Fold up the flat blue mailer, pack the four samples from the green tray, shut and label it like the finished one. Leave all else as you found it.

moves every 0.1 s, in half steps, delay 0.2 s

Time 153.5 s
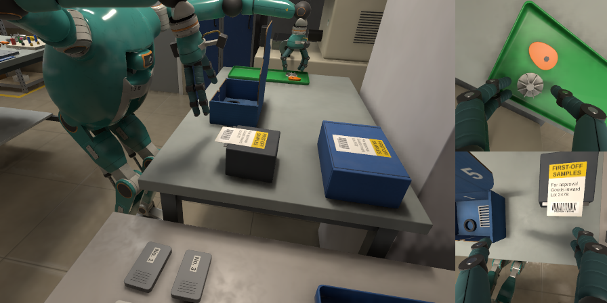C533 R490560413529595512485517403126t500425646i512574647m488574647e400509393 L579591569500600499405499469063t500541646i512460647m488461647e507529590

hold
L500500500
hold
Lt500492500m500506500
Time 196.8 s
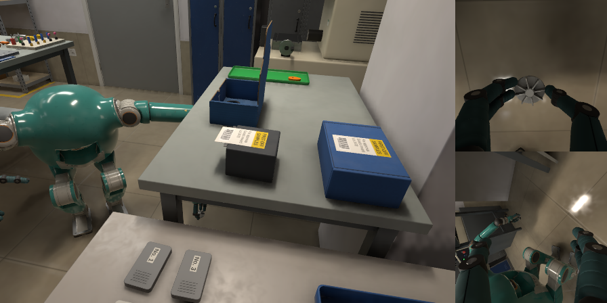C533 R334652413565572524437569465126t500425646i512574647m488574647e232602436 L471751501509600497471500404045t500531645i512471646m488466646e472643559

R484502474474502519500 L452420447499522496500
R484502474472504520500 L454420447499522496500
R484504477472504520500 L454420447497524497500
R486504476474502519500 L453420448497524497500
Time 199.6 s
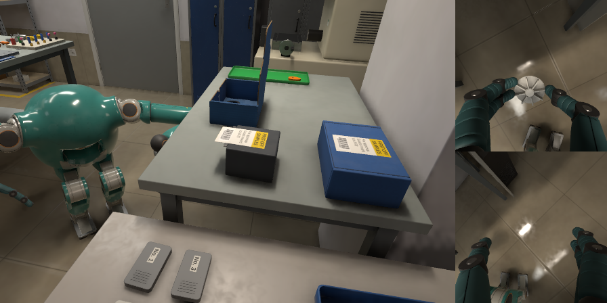C533 R344655399536591481424516437126t500425646i512574647m488574647e255589430 L450700483516598487437500422045t500531645i512471646m488466646e473645561

B500500573
B500500575
B500500576
B500500574
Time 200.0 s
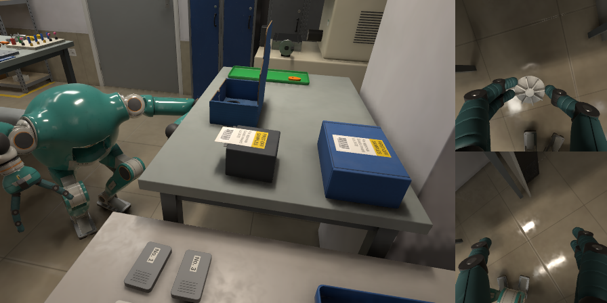C533 R375655408539592489439516422126t500425646i512574647m488574647e283589418 L461700512518598490455500411045t500531645i512471646m488466646e467645594

B500500570
B500500565
B500500558
B500500549
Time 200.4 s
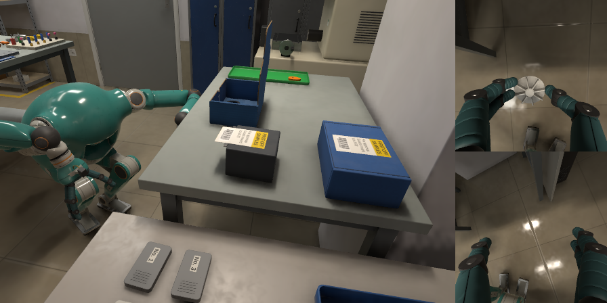C533 R405655423540592498458516410126t500425646i512574647m488574647e312589413 L465700544520598495477500403045t500531645i512471646m488466646e453645625

B500500539
B500500528
B500500517
hold
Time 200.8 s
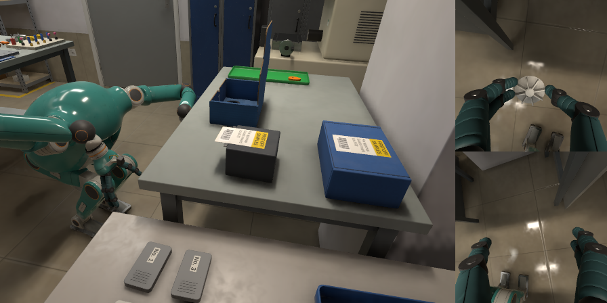C533 R422655436540592504472516406126t500425646i512574647m488574647e329589413 L464700565521598498490500400045t500531645i512471646m488466646e442645641

hold
L497560500500500503500 B500500500
L493626501501500507500t500493499i500506499m500506499
L491660502501500507500t500494499i500505499m500505499
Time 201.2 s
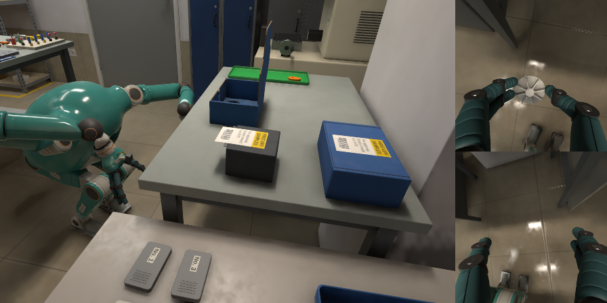C533 R424655438540591504473516405126t500425646i512574647m488574647e330589413 L464701567521598498492500400045t500531645i512471646m488466646e441648643

L491672502501500507500t500495499i500504499
L490678503501500507500m500504499
L488678502501502507500t500495499i500503499
L488678502501502507500t500496499e475584463
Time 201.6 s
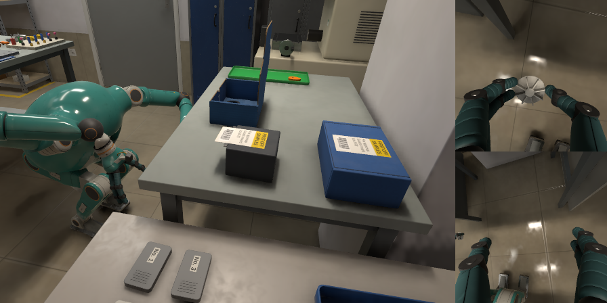C533 R424655438540591505474516405126t500425646i512574647m488574647e330589413 L462738568514599499493500400046t500531646i512471646m488466646e436668639

L490676503501500507500
L490668503501500507500m500503500
L491656502501500507500i500502500
L493626501499500506500
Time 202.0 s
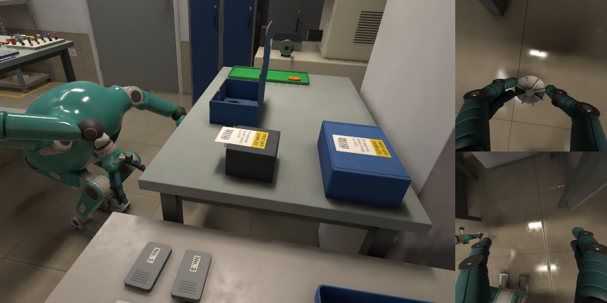C533 R424655438540591505474516405126t500425646i512574647m488574647e330589413 L459777568507600500492500400046t500532646i512471646m488466646e430686629

L494594499500500503500
L498560501
L500534500
L500520500
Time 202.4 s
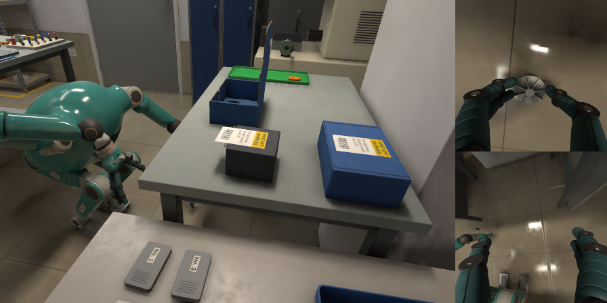C533 R424655438540591505474516405126t500425646i512574647m488574647e330589413 L457802568503600500492500400046t500531645i512470646m488465646e427697618

L500514500500500500500
hold
hold
hold
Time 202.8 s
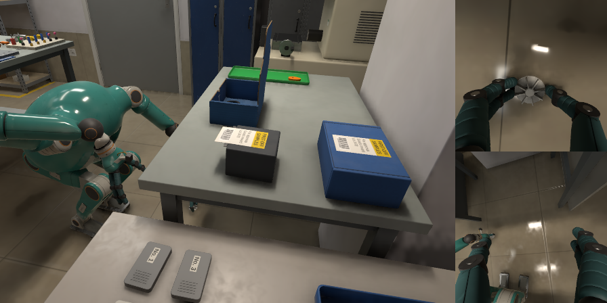C533 R424655438540591505474516405126t500425646i512574647m488574647e330589413 L457807568503600500492500400046t500531645i512470646m488465646e426698616

hold
L500476500
L500446500
L501418502
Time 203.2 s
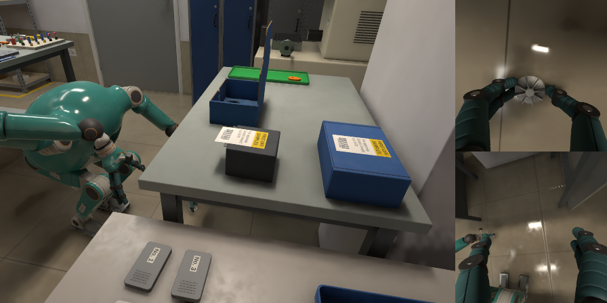C533 R424655438540591505474516405126t500425646i512574647m488574647e330589413 L457805568504600500492500400046t500531645i512470646m488465646e426697617

L501398502499502498500
L503388500496504495500
L503386500496506495500
L504386499496506495500
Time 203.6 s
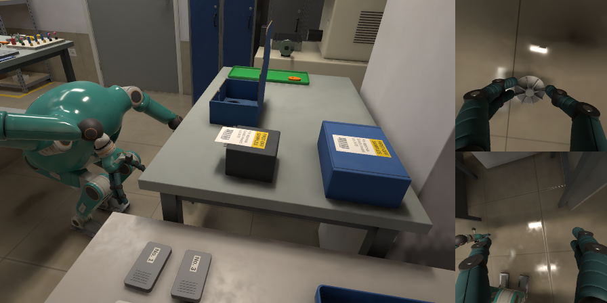C533 R424655438540591505474516405126t500425646i512574647m488574647e330589413 L458783568506600498491499400046t500531645i512470646m488465646e430687629

L504386499495508494500
L504388499495508494500
L506388501495506494500
L506386501495506494500e515426531
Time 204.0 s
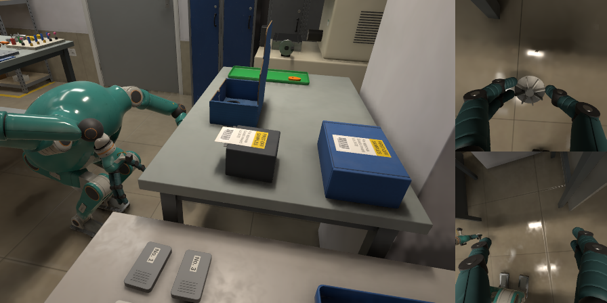C533 R424655438540591505474516405126t500425646i512574647m488574647e330589413 L459758568511599494485496401046t500531645i512470646m488465646e433674639

L506386501496508495500e516422526
L504386499496508495500
L504388499495506494500
L506388501495506494500
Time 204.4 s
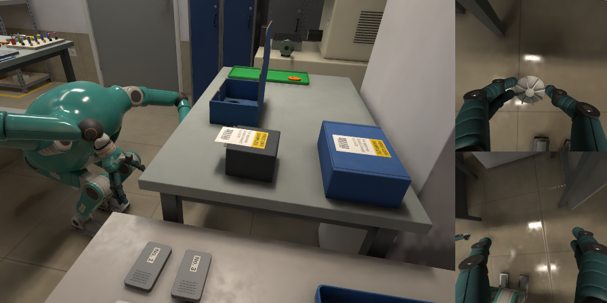C533 R424655438540591505474516405126t500425646i512574647m488574647e330589413 L460732568515598490479493402046t500531645i512470646m488465646e436657645

L506388501493506495500
L506386501495508494500
L504388499495508494500
L504388499495506494500
